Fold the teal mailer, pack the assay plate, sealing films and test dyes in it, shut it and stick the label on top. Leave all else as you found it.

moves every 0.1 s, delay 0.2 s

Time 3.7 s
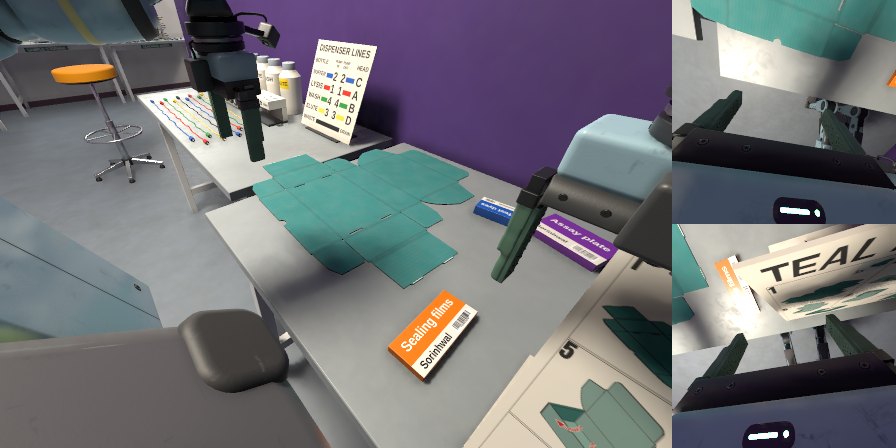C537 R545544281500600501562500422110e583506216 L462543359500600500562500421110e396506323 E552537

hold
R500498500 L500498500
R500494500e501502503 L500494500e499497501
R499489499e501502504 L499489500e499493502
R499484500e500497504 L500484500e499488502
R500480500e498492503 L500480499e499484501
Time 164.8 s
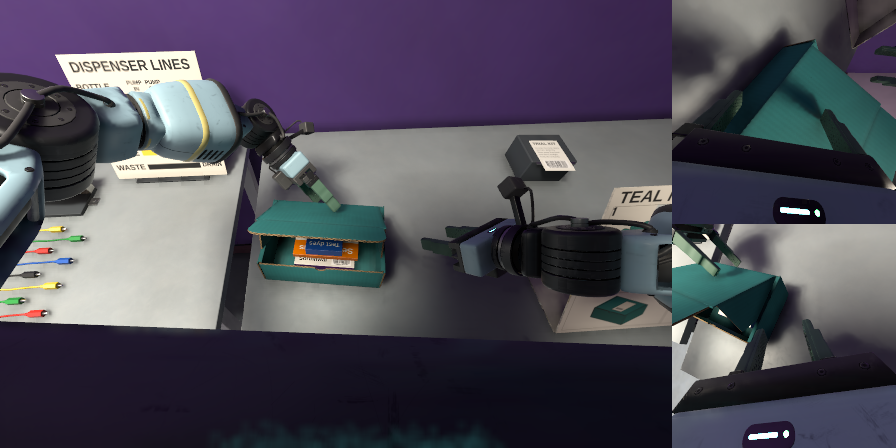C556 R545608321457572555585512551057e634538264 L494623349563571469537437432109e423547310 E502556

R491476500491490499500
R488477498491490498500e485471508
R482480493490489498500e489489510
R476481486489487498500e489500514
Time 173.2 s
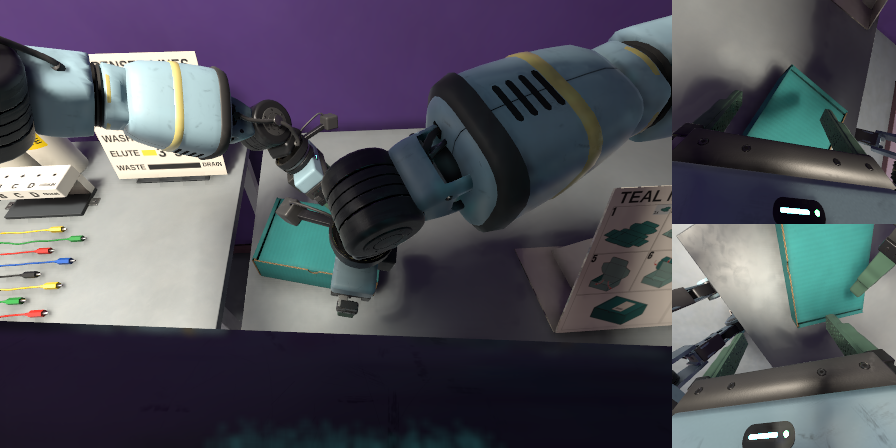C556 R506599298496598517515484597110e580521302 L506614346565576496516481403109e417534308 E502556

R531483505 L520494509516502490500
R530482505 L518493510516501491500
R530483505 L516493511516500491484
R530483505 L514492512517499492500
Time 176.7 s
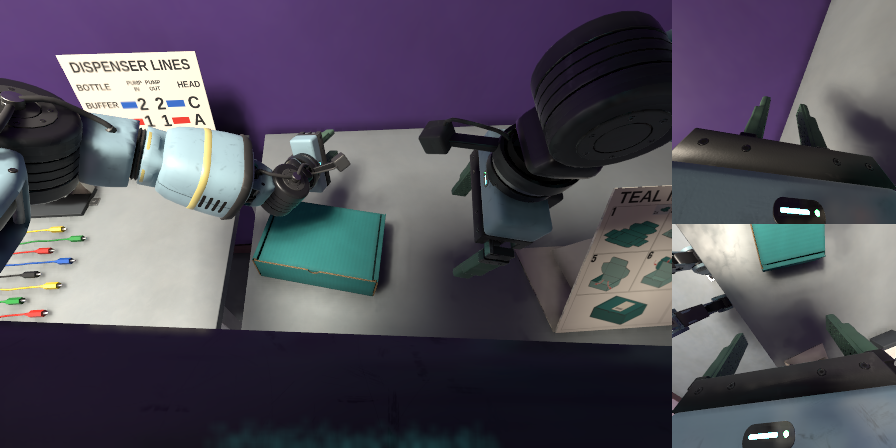C556 R541579304497598517515484597110e618514279 L497606381537526589516593466037e418547309 E502556

B508483476
B511477469
B513473463
B514469458
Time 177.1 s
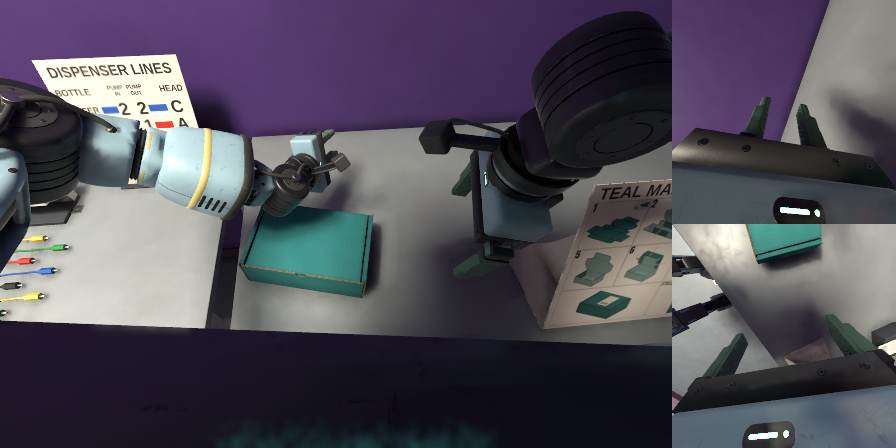C556 R541579304497598517515484597110e618514279 L497606381537526589517593466037e419547309 E502556

B515467454
B516465453
B516464451
B516464451
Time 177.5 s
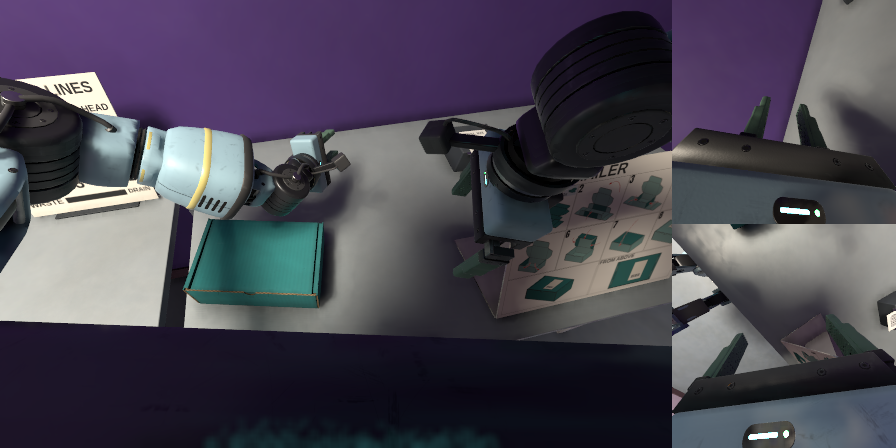C556 R541579304497598517515484597110e618514279 L497606381537526589516593466037e419547309 E502556

B515466453
B514468457
B513471461
B512476467
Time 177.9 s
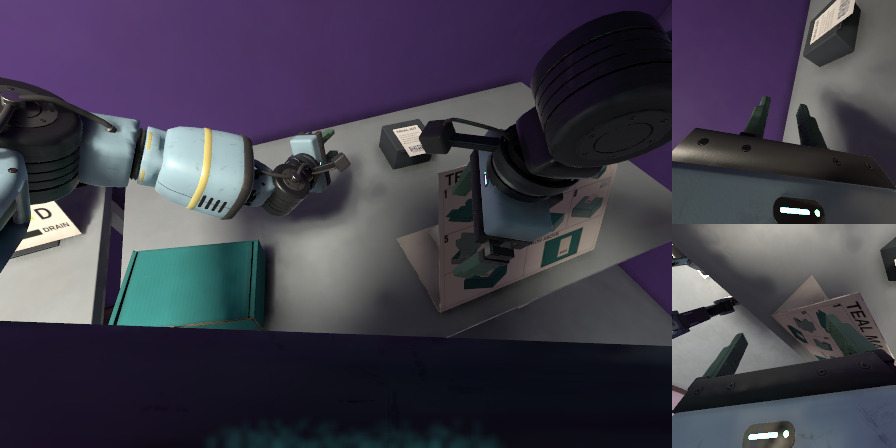C556 R541579304497598517515484597110e617514279 L497606381537526589516593466037e418547308 E502556

B509481473
B507486480
B504492488
hold
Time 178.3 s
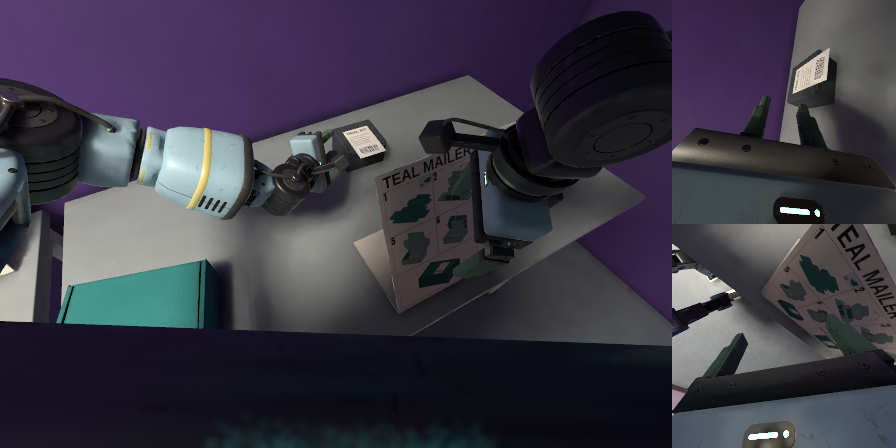C556 R541579304496598517515484597110e617514279 L497606381537526589516593466037e418547308 E502556

hold
L508513503 B500500500
L518526507
L524533508500501500500
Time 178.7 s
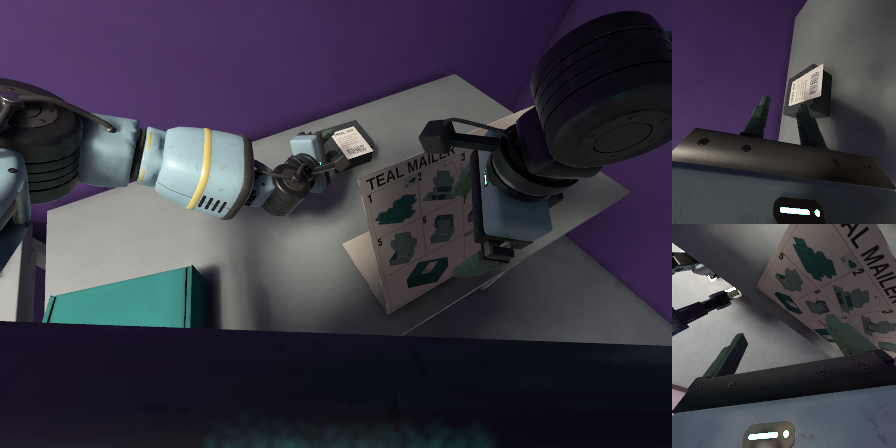C556 R541579304497598517515484597110e618514279 L497606381537526589516593466037e418547309 E502556

L522530509e529525499
L518526512e530521498
L515520516500500500495
L511514517
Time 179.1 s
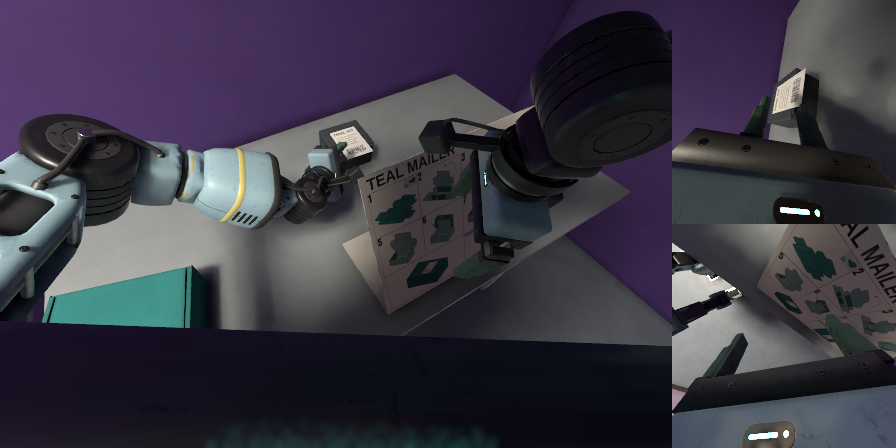C556 R541579304497598517515484597110e617514279 L505619385538526589516593466037e429558309 E502556

L507507516500500500495
L504503515
L503502512
L502501506
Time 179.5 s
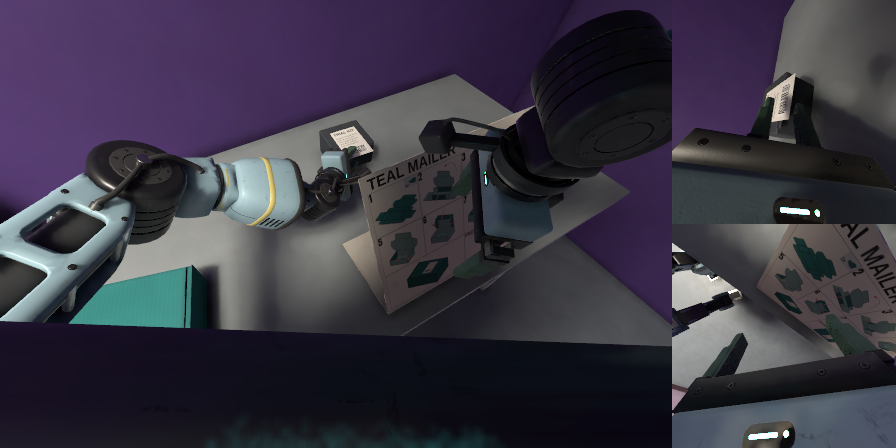C556 R541579304497598517515484597110e618514279 L511625392538526589516593466027e439565307 E502556

hold
hold
L500500500
hold
L500500500500500500472
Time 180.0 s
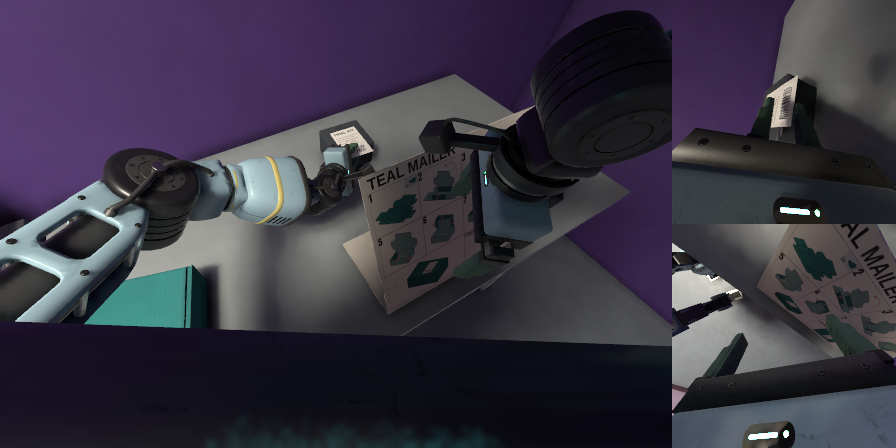C556 R541579304497598517515484597110e618514279 L512626395538526589516593466027e442567306 E502556

hold
L500499500
hold
hold
hold
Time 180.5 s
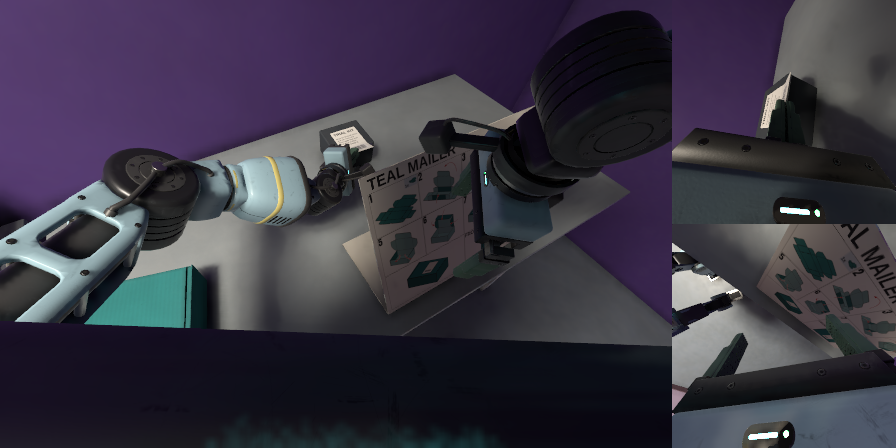C556 R541579304497598517515484597110e618514279 L511625395537525589516593467000e442567306 E502556

hold
hold
L498492499
L493477497e484477507
L486466493e475467509
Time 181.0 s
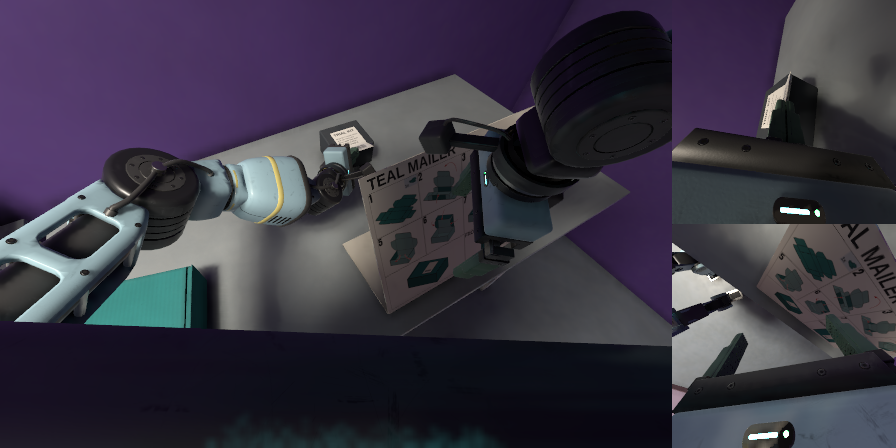C556 R541579304497598517515484597110e618514279 L511624395538526589516593466000e441566307 E502556

L481466491
L478472487
L476476483
L475480478e466477498
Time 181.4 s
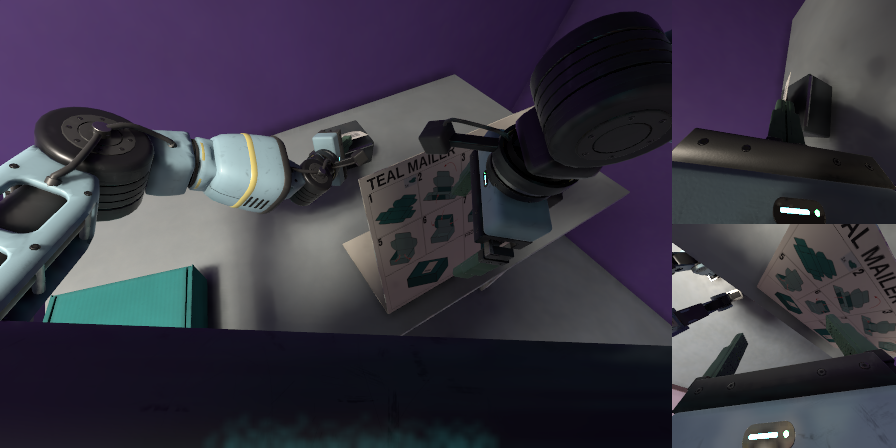C556 R541579304497598517515484597110e618514279 L505612392538526589516593466000e432556310 E502556

L475486473e468481496
L477490470e466491493
L477491470e463499489
L482493477500500500500e472501490
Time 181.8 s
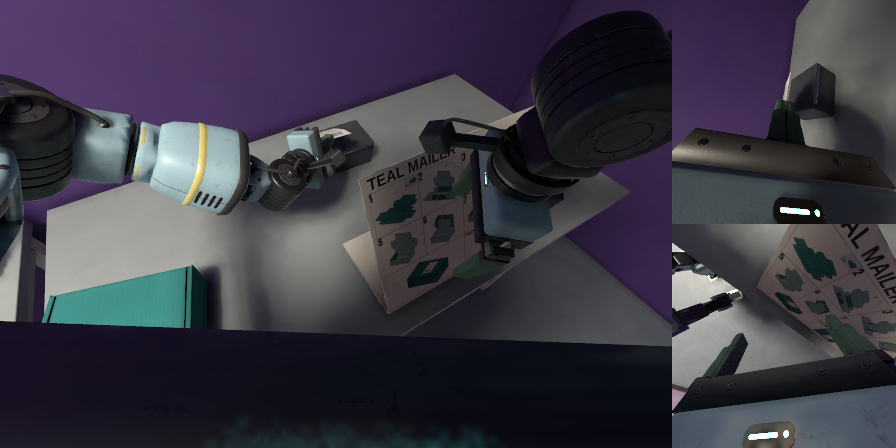C556 R541579304497598517515484597110e618514279 L495604381538526589516593466000e417546309 E502556

L492496490
hold
hold
hold
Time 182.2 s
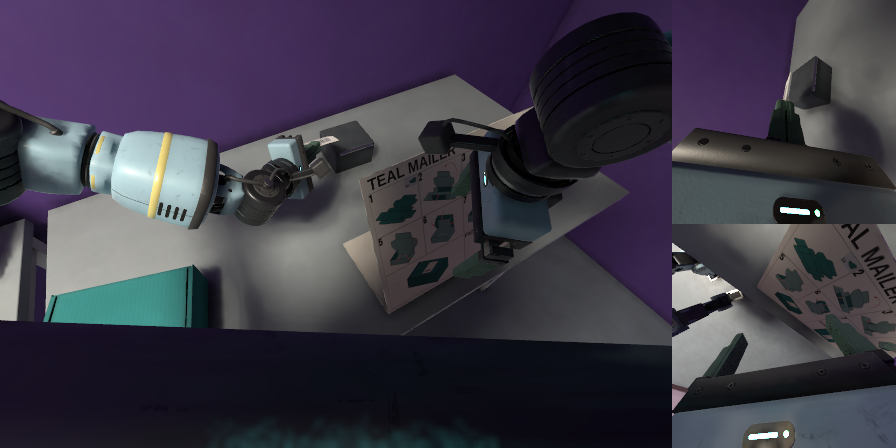C556 R541579304497598517515484597110e618514279 L489602374538526589516593466000e406546305 E502556

hold
hold
L499500500
hold
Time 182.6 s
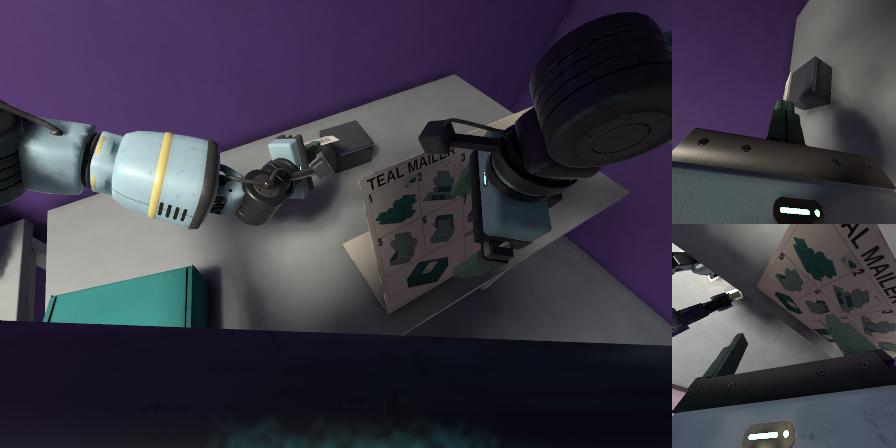C556 R541579304497598517515484597110e618514279 L489602374538526589516593466000e406546305 E502556

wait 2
B499501501
B497504503
B493509505
L499500499 B490514508
B486518511
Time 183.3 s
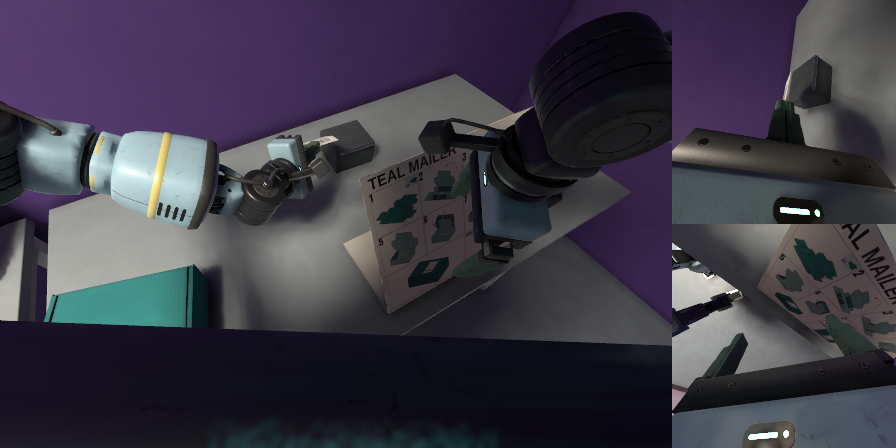C556 R541580304497598517515484597110e617514279 L488602374538526589516593466000e406546305 E502556

B483522513
B480526515
B478529518
B476531520
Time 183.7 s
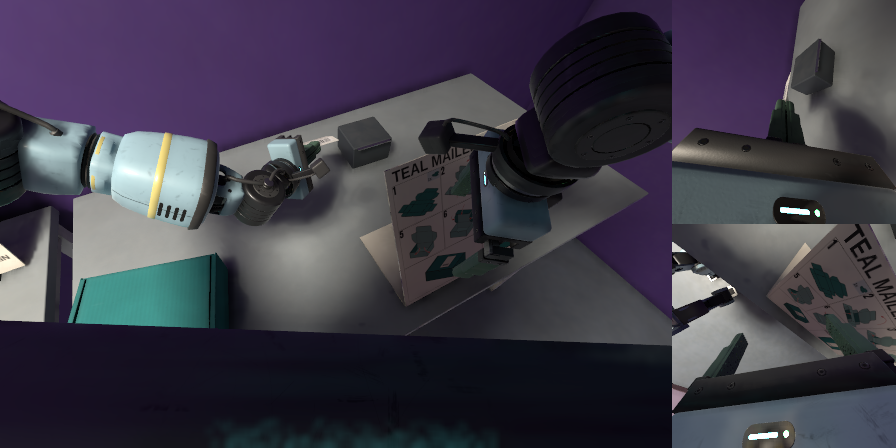C556 R541580304497598517515484597110e617514279 L488602374538526589516593466000e406546305 E502556

B474533521
B473535521
B472536522
B472536522
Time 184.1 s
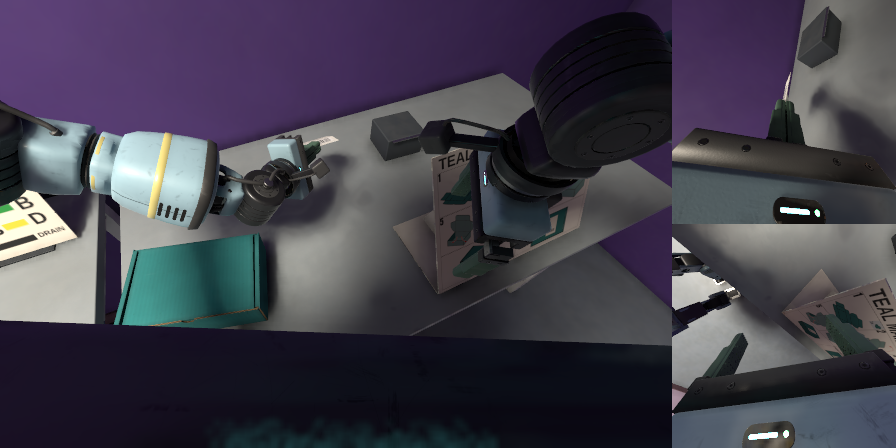C556 R541579304497598517515484597110e618514279 L488602373538526589516593466000e406546305 E502556

B472536522
B473536522
B474534521
B475532520
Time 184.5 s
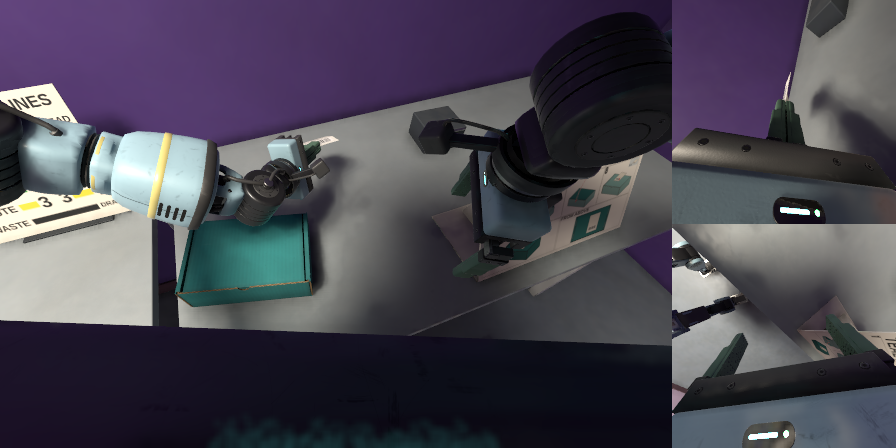C556 R541579304497598517515484597110e618514279 L489602374538526589516593466000e406546305 E502556

B477529518
B479527516
B482523514
B485519512
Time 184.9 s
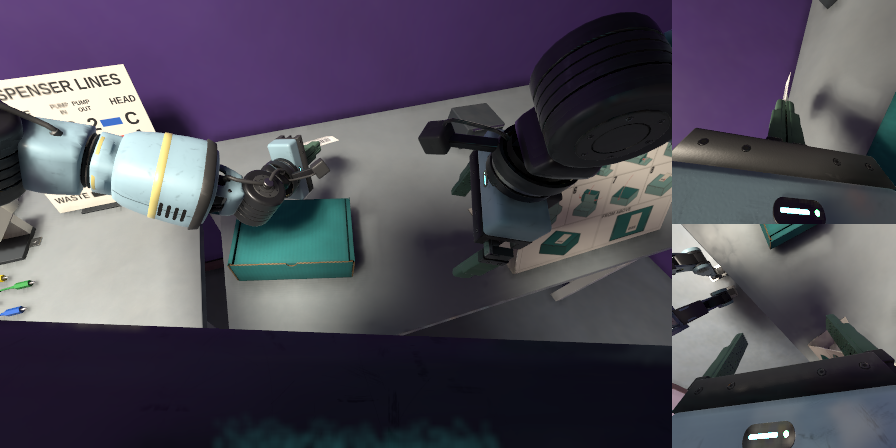C556 R541579304497598517515484597110e618514279 L489602374538526589516593466000e406546305 E502556

B489515509
B492511506
B496506504
hold
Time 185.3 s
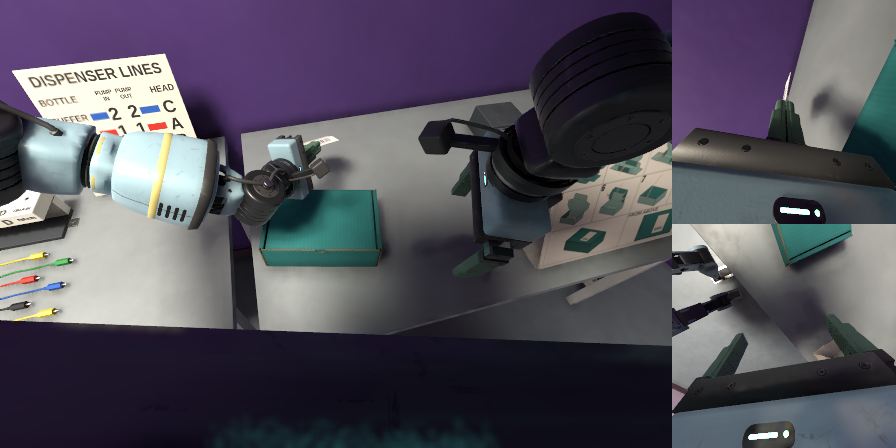C556 R541579304497598517515483597110e618514279 L489602374538526589516593466000e407546306 E502556

hold
hold
hold
hold
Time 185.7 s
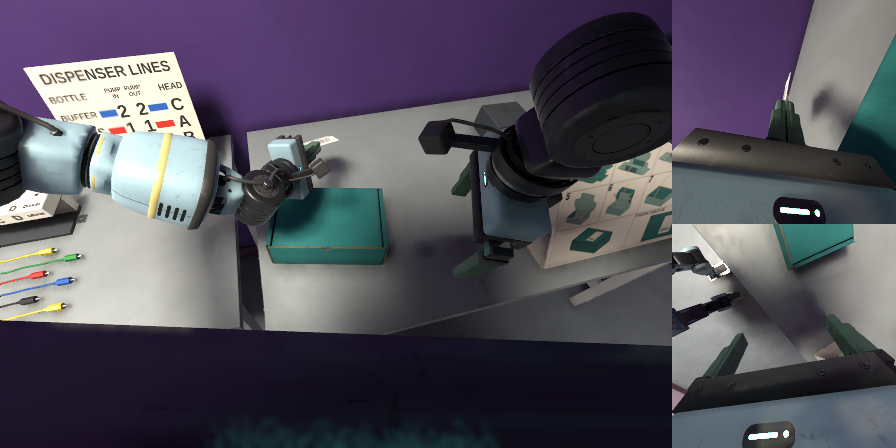C556 R541579304497598517515484597110e618514279 L488602374538526589516593466000e406546305 E502556

hold
hold
L503502482500506500500
R498501502 L506504463499513500500
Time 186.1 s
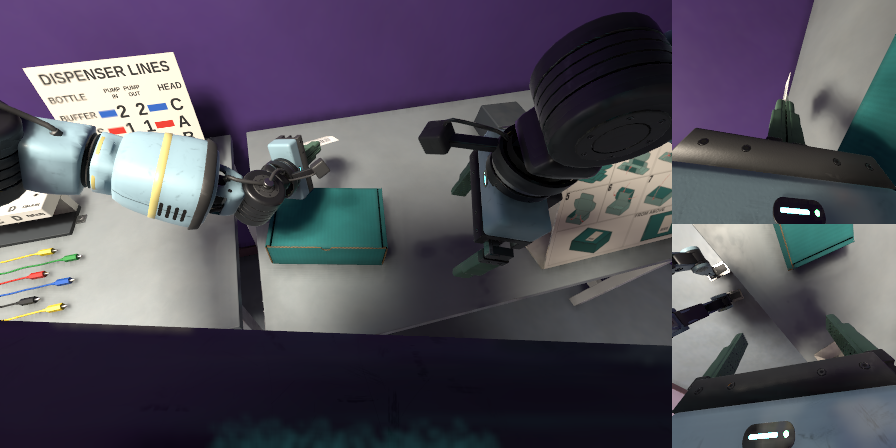C556 R541579304497598517515484597110e618514279 L489602374538526589516593466000e406546305 E502556

R485508515 L506506456499515500500e480501491
R473516529499499500473 L506505457499515500500e482502491
R467520536497498500500 L506506458499515500500e478510488
R466519536496497500460 L507506458499515499500e478514486
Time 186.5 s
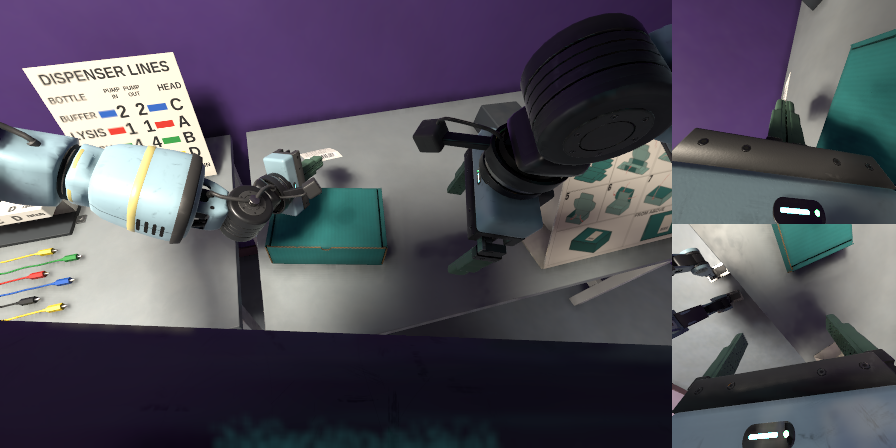C555 R537582309497599517515484598109e611516286 L491604359553526581510593463000e398547302 E502556

R467519534496497500461 L507505457500515499500e482510487
R467519534497497500460 L506504459500514500500e486505490
R467520535497497501469 L504504474499509500500
R467520536496496501500 L501501492
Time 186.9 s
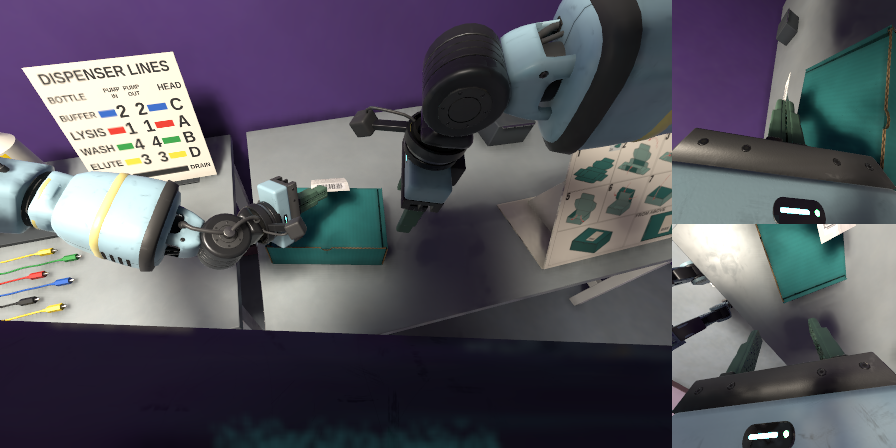C556 R524589322496599511512489599058e599519295 L494606342568527569503592461000e391550297 E502556

R467518536497496500500
R466519535497497500500
R467518535497497501500e451520510
R469517533497497501500e451519506
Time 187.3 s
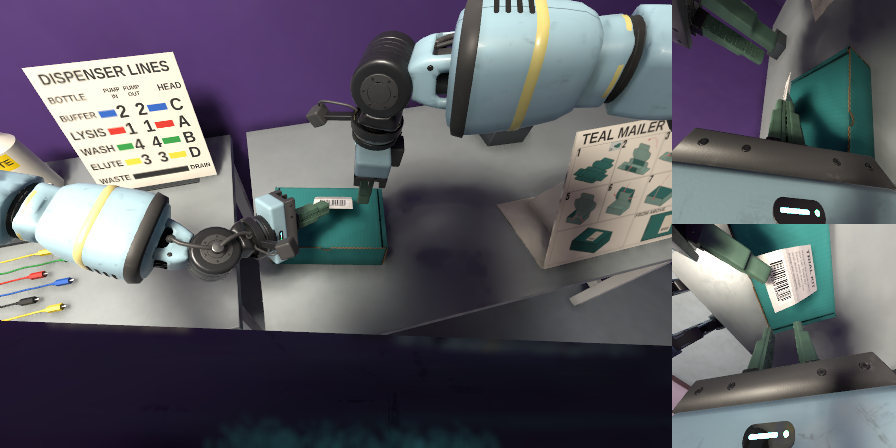C556 R510598338496600505506496600027e580528303 L494607335573527563500592461000e389551295 E502556

R480510522
R493505507
hold
R502499500500500500500
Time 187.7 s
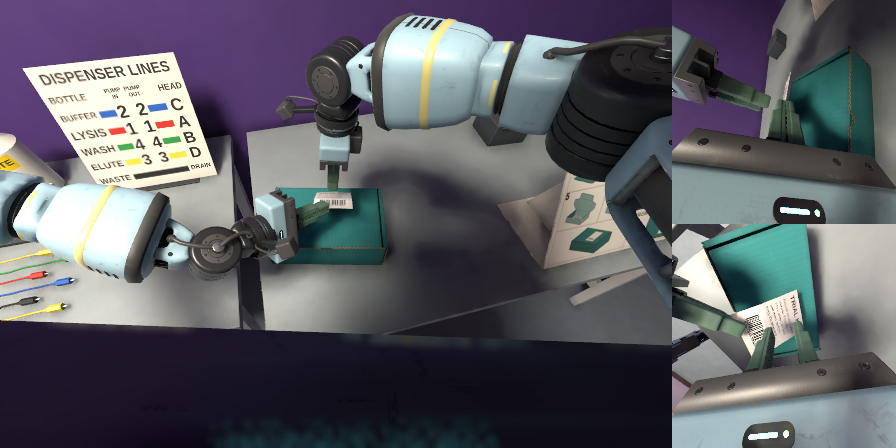C556 R498605350495600500503501600027e562536306 L494607336573527563500592460000e389551295 E502556

hold
hold
R500509500 L504510501
R501517499 L507520502
